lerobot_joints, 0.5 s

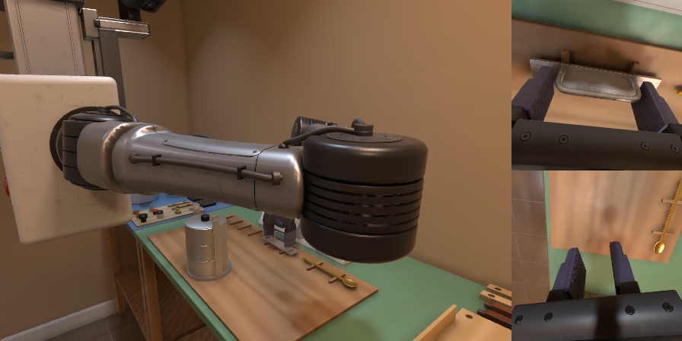R joints 83 71 -82 129 102 -80 -51, 378 -269 1099, -9 29 -95, 95 30 1, 32. L joints 77 8 -101 73 81 -74 68, 550 -19 907, 0 0 -100, 1 -100 0, 93. Torso joints 491. Base. Camera -31 -741 1331, 55 81 -21, 82 -57 -3
{"right_j1.pos": 82.5, "right_j2.pos": 70.8, "right_j3.pos": -82.3, "right_j4.pos": 128.5, "right_j5.pos": 102.1, "right_j6.pos": -80.4, "right_j7.pos": -51.0, "right_grip.pos": 34, "left_j1.pos": 76.6, "left_j2.pos": 8.1, "left_j3.pos": -101.4, "left_j4.pos": 73.0, "left_j5.pos": 80.8, "left_j6.pos": -73.9, "left_j7.pos": 68.0, "left_grip.pos": 99, "t1.pos": 490.9, "forward.pos": 0.0, "left.pos": 0.0, "turn_left.pos": 0.0}

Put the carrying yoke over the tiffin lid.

{"right_j1.pos": 82.5, "right_j2.pos": 70.8, "right_j3.pos": -82.3, "right_j4.pos": 128.5, "right_j5.pos": 102.1, "right_j6.pos": -80.4, "right_j7.pos": -51.0, "right_grip.pos": 34, "left_j1.pos": 75.6, "left_j2.pos": 8.0, "left_j3.pos": -101.3, "left_j4.pos": 72.2, "left_j5.pos": 80.2, "left_j6.pos": -72.9, "left_j7.pos": 67.9, "left_grip.pos": 57, "t1.pos": 490.9, "forward.pos": 0.0, "left.pos": -0.1, "turn_left.pos": 0.0}
